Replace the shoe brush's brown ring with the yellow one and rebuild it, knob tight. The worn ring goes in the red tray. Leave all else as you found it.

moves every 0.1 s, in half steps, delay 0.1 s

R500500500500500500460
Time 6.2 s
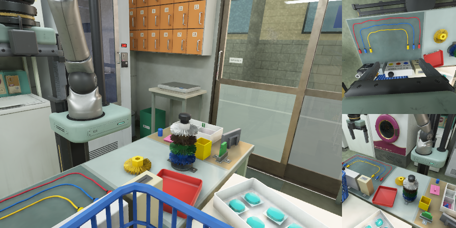C518 R436528340500600500562500578110e413456426

R513502511500502500460
R530504528500504500461
R553504546500506500500
R569506561500510500500
R577508570500510500500
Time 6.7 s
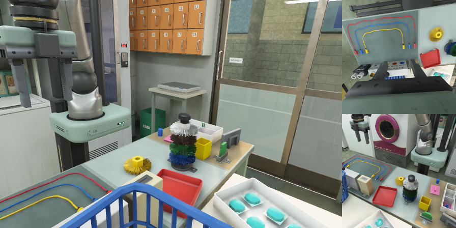C518 R444529347500600500565500576063e415454430

R581506572500510500500
R581506572500512500500
R579508572502512499500
R579508572502510499500
R580508570500510500500
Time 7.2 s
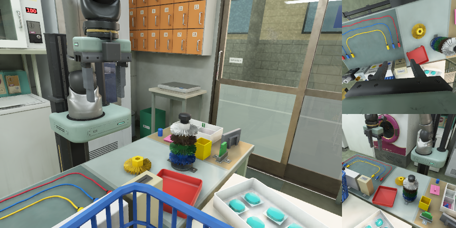C518 R466531367500600500573500568063e419450441

R580508570500510500500
R579510572500512500500
R580510570500512500500
R580510570502510499500
R577514570502510499500
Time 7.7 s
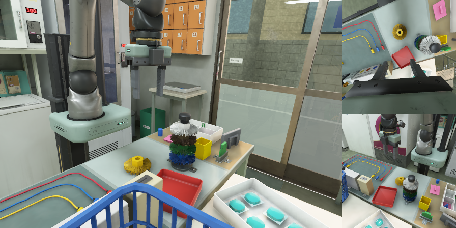C518 R489534387500600499580500560063e425450446

R579518572500510500500
R579522572500510500500
R578526567500512500500
R561532554502510499500
R541536537502506499500
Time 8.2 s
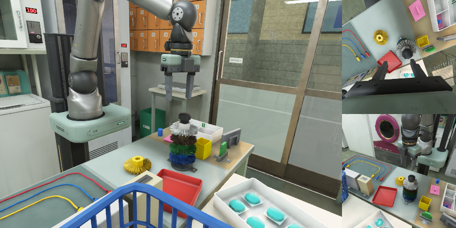C518 R510540406500600500586501552063e434452447

R521528519500504500500
R510512507
hold
hold
R500502500
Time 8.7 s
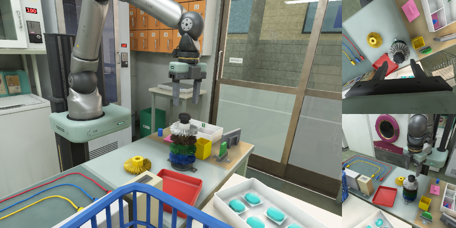C518 R514544409500600500587500549063e438454446

R500518500
R499536498
R500544497500502500500
R502544499e508510484
R500540500
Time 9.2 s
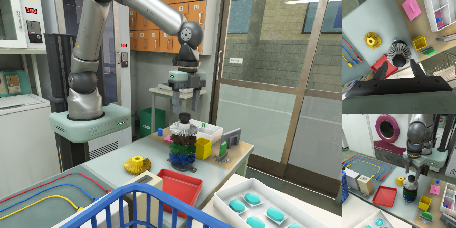C518 R514552409500600500587500549063e440455445

R500532500
R500518500
hold
hold
R500498500500500500460
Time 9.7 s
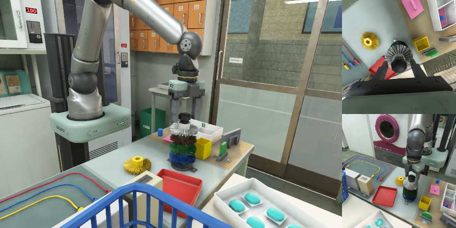C518 R514558409500600500587500549063e442456443

R500500500500500500460
R500500500500500500460
R500500500500500500490
R500500500500496500490
R500500500500476500490
R500500500500450500500
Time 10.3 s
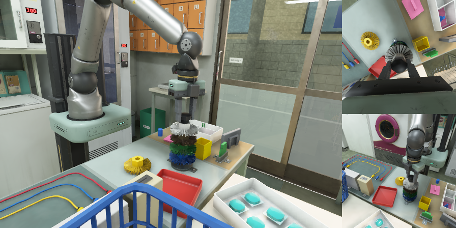C518 R514558409500600500587500550041e442456443

R500500500500420500500
R500500500502400499500
R500500500502392499500
R500500500500390500500
R500500500502390499500
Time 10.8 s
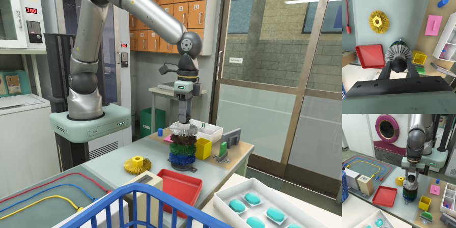C518 R514558409500600500529500596041e440457439

R500500500502392499500
R500500500500392500500e485508469
R500500500500390500500
R500500500501390502500
R500500500501390502500
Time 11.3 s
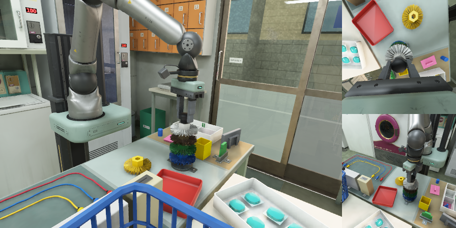C518 R514558409500600500432500573041e436459432

R499500498501390502500
R499500498501390502500
R500500500501392502500
R500500500501392502500
R500500500501392502500
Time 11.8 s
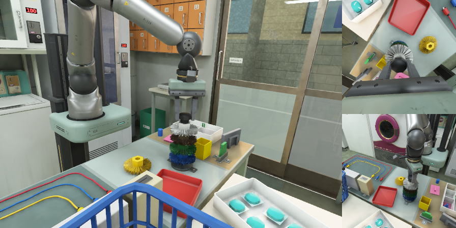C518 R514558409500600500402500478041e432462424

R500500500500394500500e487526458
R500500500500412500500
R502500499500434500500
R502500499500464500500
hold
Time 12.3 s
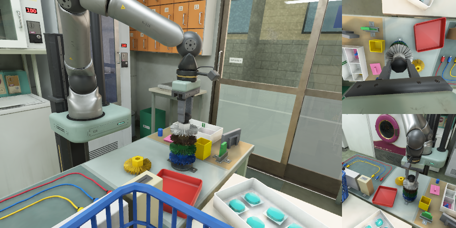C518 R514558409500600500454500411041e429468415

hold
R502500499500500500511
hold
R500500500500502500500
hold
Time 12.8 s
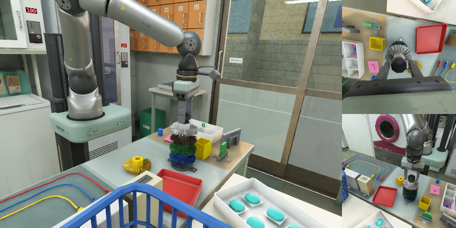C518 R514557409500600500459500409052e429468414

R500500500500506500500
R500502500500526500500
R500500500500552500500
R500500500501580502500
R500500500500600500500
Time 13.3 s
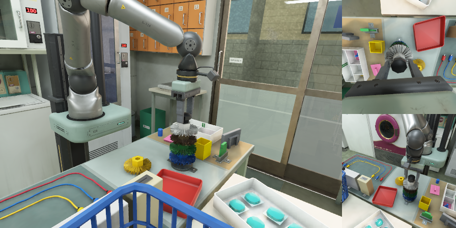C518 R514558409500600500441500419052e429466416

R500500500500608500500
R498498501500608500500
R500500500500610500500
R501500502498610501500
R500500500501608502500
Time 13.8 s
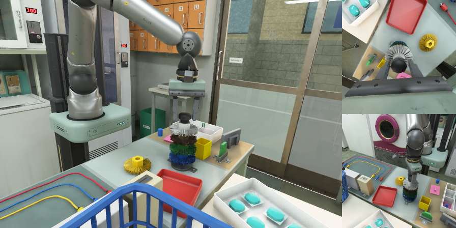C518 R514558409500600500400500506052e433461426

R500500500500608500500
R499500498500608500500
R501500502500608500500
R500500500500610500500e511496519
R500500500498610501500
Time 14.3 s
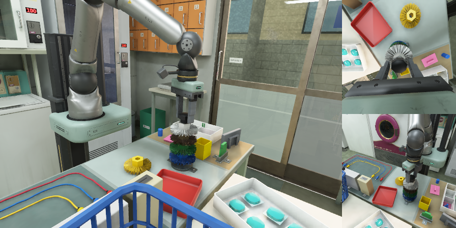C518 R514558409500600500454500589052e437458434

R499500498501608502500
R500500500500608500500
R500500500500610500500
R501498502500608500500
R502500499500608500500
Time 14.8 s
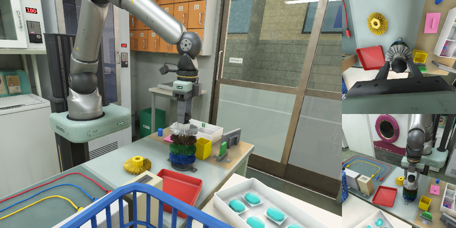C518 R514558409500600500554500584052e440457440

R500500500500610500500
R500500500500610500500
R500500500500608500500
R500500500500610500500
R500500500500610500500
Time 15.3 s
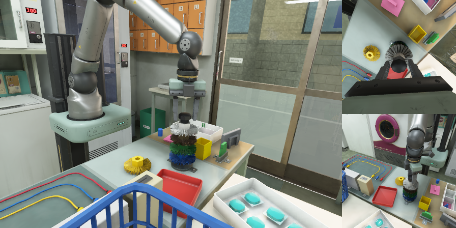C518 R514558409500600500600500497052e443456446

R500500500500608500500
R500500500500608500500e508500511
R500500500500608500500
R499500498500610500500
R498500501500610500500
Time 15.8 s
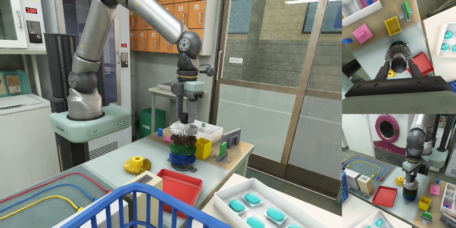C518 R514558409500600500548500412052e446456450

R498500501500606500500
R500500500500588500500
R500500500500566500500
R500500500500536500500
hold
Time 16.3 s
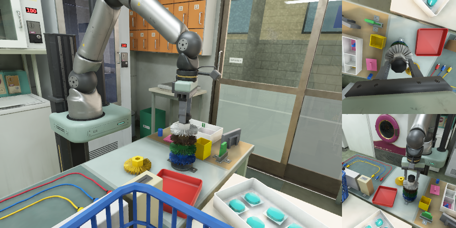C518 R514558409500600500463500407052e448456455

hold
R500500500500500500460
R500500500500500500460
R500500500500500500460
R500500500500500500490
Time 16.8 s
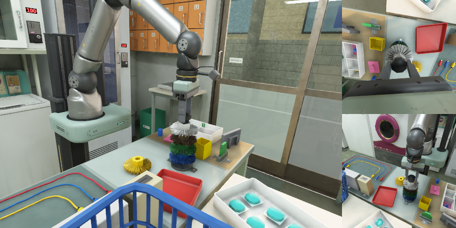C518 R514558409500600500458500409041e449456455

R500500500500496500490
R500500500500474500490
R500500500500446500500
R500500500500420500500
R500500500500400500500
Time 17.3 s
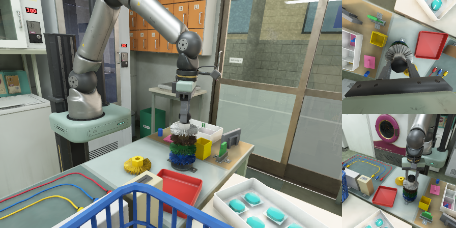C518 R514558409500600500485500401041e448456454

R500500500500392500500
R500500500500392500500
R500500500500392500500
R500500500500390500500e488500477
R500500500500390500500
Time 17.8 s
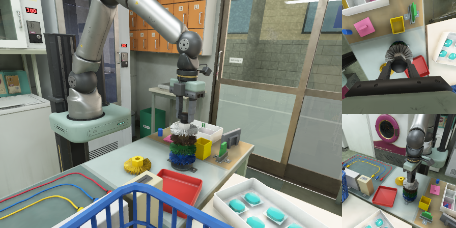C518 R514557409500600500577500436041e446456450

R500500500500390500500
R500500500500390500500
R500500500500392500500
R500500500500392500500
R500500500500390500500
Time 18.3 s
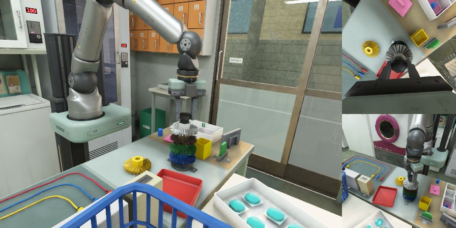C518 R514557409500600500594500533041e443456444

R500500500500390500500
R500500500500392500500
R500500500500392500500e486506473
R500500500502390499500
R500500500502390499500
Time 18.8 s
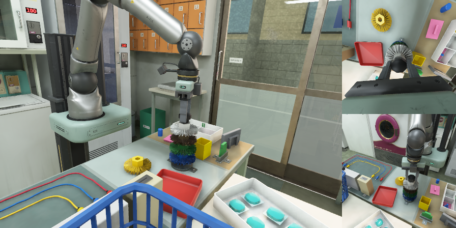C518 R514557409500600500519500598041e439457439

R500500500502392499500
R500500500502392499500
R500500500500390500500
R500500500500390500500
R500500500501390502500
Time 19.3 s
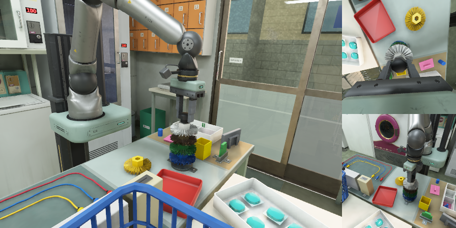C518 R514557409500600500425500566041e436459432

R500500500501390502500
R500500500501390502500e485516462
R500500500501392502500
R500500500501392502500
R500500500501390502500
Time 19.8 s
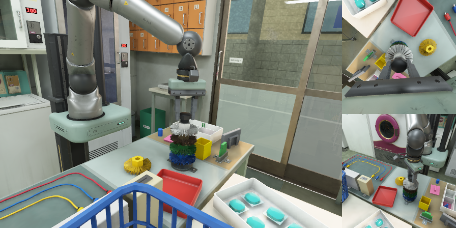C518 R514557409500600500405500469041e432462424

R500500500500394500500
R500500500500412500500
R500500500500432500500
R500500500500462500500
hold
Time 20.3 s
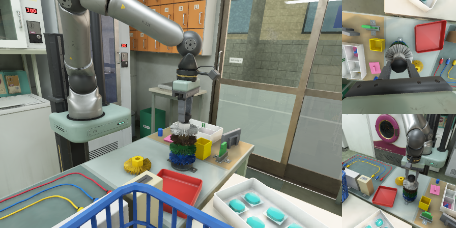C518 R514557409500600500457500410041e429467415

hold
R500500500500500500511
hold
hold
hold
R500502500500506500500
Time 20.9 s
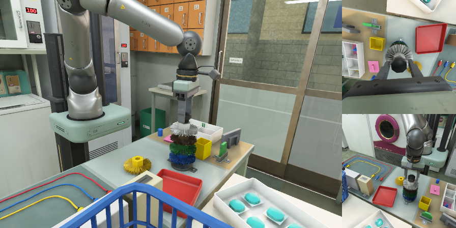C518 R514557409500600500459500409052e429467415

R500502500500526500500
R500500500500552500500
R500498500500580500500
R500500500500600500500
R500500500501608502500
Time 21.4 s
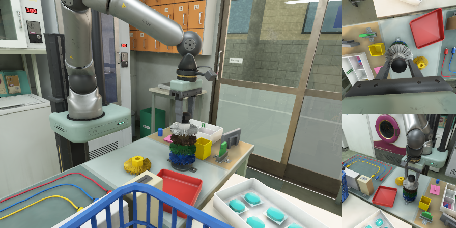C518 R514557409501600500428501431052e430465419

R500500500501608502500
R500500500498608501500e513486528
R500498500498610501500
R500500500500610500500
R500500500500608500500
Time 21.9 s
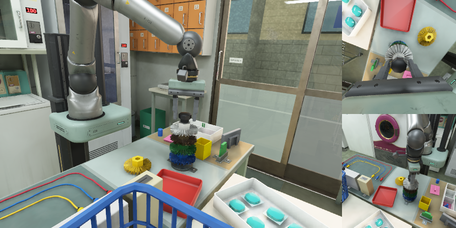C518 R514557409500600500404500527052e434460428

R500500500500608500500
R502500499500608500500
R500500500500610500500
R500500500500610500500
R500500500500610500500
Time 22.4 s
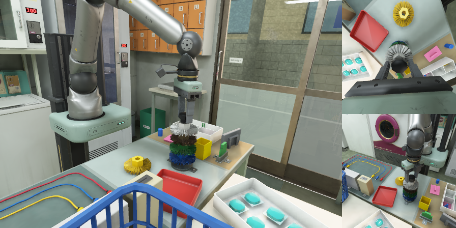C518 R514557409500600500473500596052e438457435

R500500500501608502500
R500500500501608502500
R500500500500610500500
R500500500498610501500
R500500500498608501500e508498514
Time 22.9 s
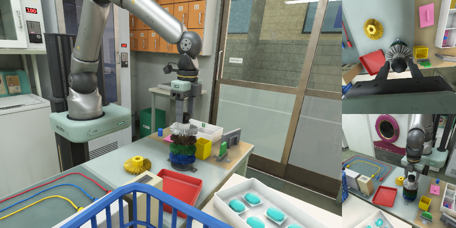C518 R514557409500600500570500571052e441456442

R500500500500608500500
R499500498500608500500
R501500502500608500500
R501500502500610500500
R498500501500610500500
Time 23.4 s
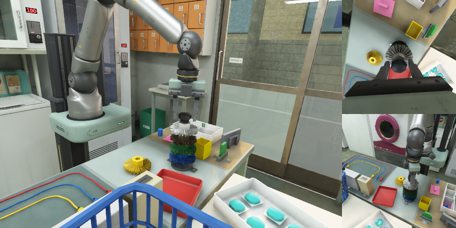C518 R514557409500600500597500477052e444456446

R500500500500608500500
R500500500500608500500
R500500500500610500500
R500500500500610500500
R500500500498606501500
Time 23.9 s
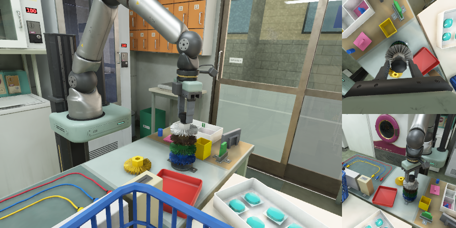C518 R514557409500600501529500404052e447456452

R500500500498590501500
R500500500500566500500
R499500498500536500500
R500500500
hold
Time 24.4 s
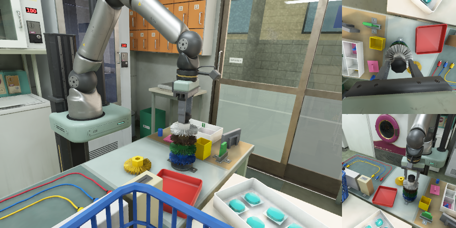C518 R514557409500600500459500409052e449456455

hold
R500500500500500500460
R500500500500500500460
R500500500500500500460
R500500500500500500490
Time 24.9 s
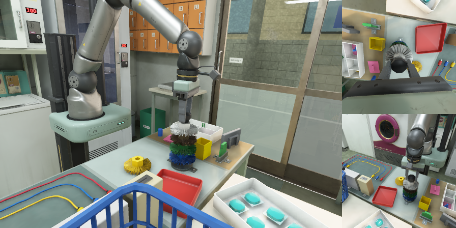C518 R514557409500600500458500409041e449456456

R500500500500496500490
R500500500500474500490
R500500500500446500500e489500485
R500500500500420500500
R500500500500402500500
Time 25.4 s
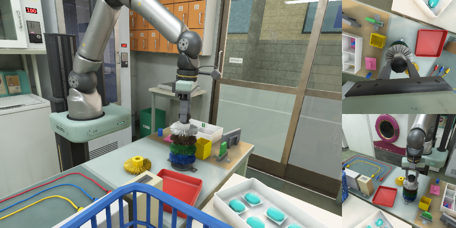C518 R514557409500600500478500402041e448456454

R500500500500392500500
R500500500500390500500
R500498500500390500500
R500498500500390500500
R500498500500392500500
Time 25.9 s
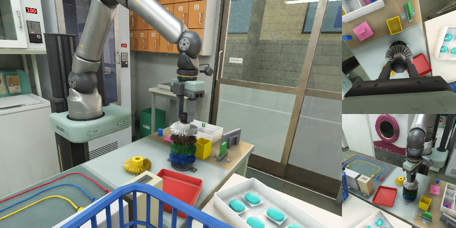C518 R514557409500600500570500428041e445456450

R500498500500392500500
R500498500500390500500
R500498500500390500500
R500498500500390500500
R500498500500390500500e487502475
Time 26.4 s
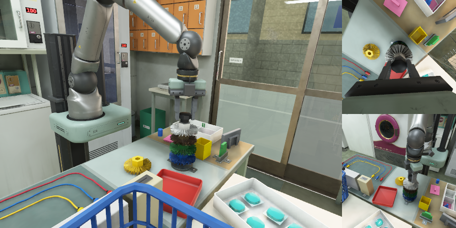C518 R514557409500600500597500523041e442456445

R500498500500392500500
R500498500500392500500
R500498500500390500500
R500498500500390500500
R500496500500390500500
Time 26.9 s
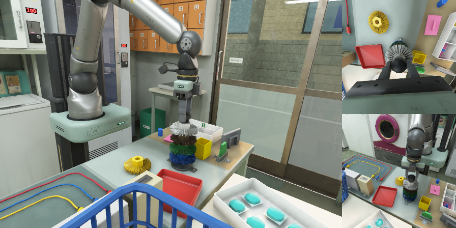C518 R514557409500600500529500596041e439457439

R500496500500392500500
R500496500500392500500
R500496500500390500500e486510471
R500496500500390500500
R500496500500392500500
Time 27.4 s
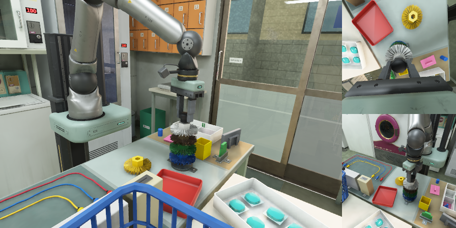C518 R514557409500600500432500574041e436458432

R500496500500392500500
R500496500500390500500
R500496500500390500500
R500496500500392500500
R500494500500392500500e485520462
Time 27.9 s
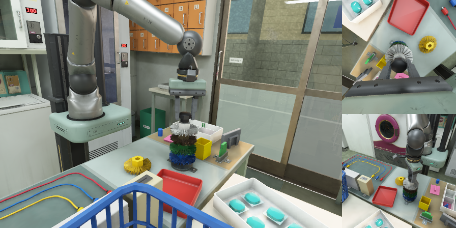C518 R514557409500600500402500479041e433462425

R500494500500394500500
R500494500500410500500
R500494500500434500500
R500494500500464500500
R500494500500488500500
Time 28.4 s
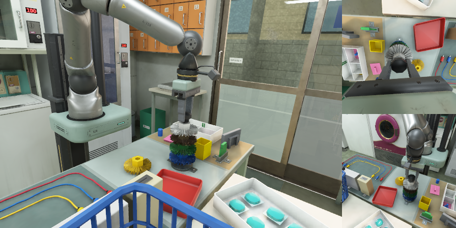C518 R514557409500600500453500412041e429467416

hold
hold
R500494500500500500511
hold
hold
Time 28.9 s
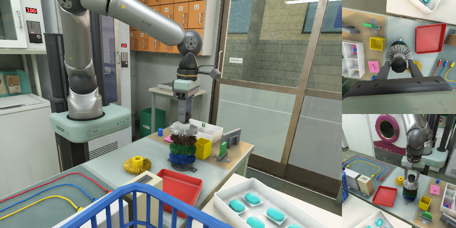C518 R514556409500600500459500409052e429467415

hold
R500502500500514500500
R500502500500538500500
R500502500500566500500
R498500501500592500500
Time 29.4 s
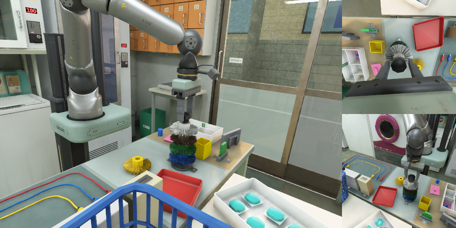C518 R514556409500600500441500419052e430466417

R498500501500606500500
R500500500500608500500
R500500500500608500500
R500500500500608500500
R500500500500610500500
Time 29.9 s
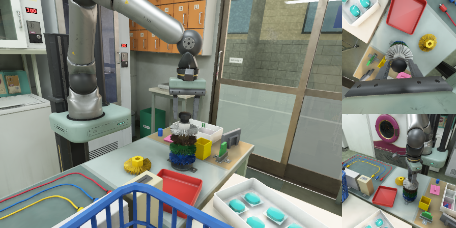C518 R514557409500600500400500506052e433461426

R500500500500610500500
R500500500500608500500
R500500500500608500500
R500500500501608502500e510496517
R500500500501608502500
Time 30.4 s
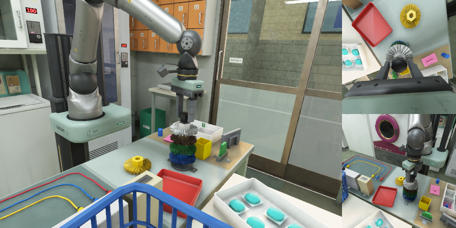C518 R514557409500600500454500589052e437458434

R500500500500608500500
R501500502498610501500
R500500500500610500500
R500500500500608500500
R498500501500608500500
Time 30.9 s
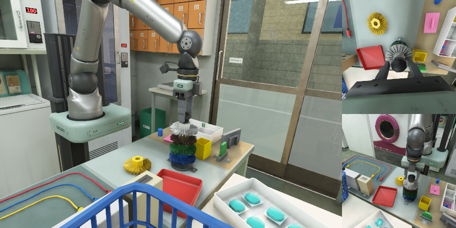C518 R514557409500600500554500584052e440457440

R500502500500608500500
R500502500500608500500
R500500500500610500500
R500500500500610500500
R500500500500608500500
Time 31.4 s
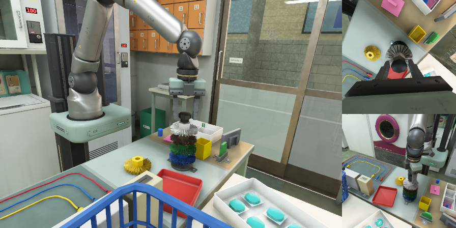C518 R514557409500600500600500497052e443456446

R500500500500608500500
R500500500500608500500e508500511
R500500500500610500500
R500500500500610500500
R500500500500608500500
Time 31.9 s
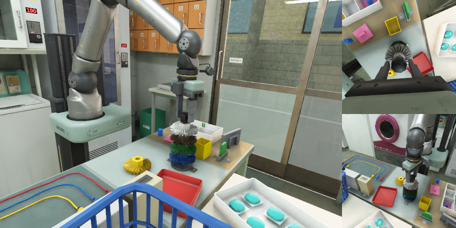C518 R514557409500600500548500412052e445456450

R500500500500610500500
R500502500500598500500
R500502500500578500500
R500500500500552500500
R500500500500524500500
